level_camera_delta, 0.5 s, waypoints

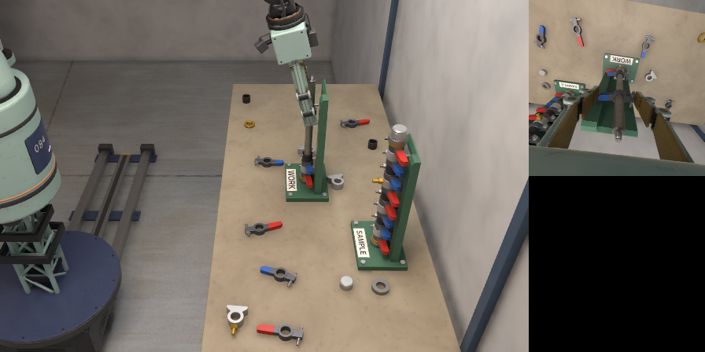R 110 712 1162, 25 97 0, 0 0 100, 88. Base. Camera 977, 0 63 78, 100 1 0

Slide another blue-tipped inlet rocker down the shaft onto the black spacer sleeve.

R498594500500500485494 B500500500
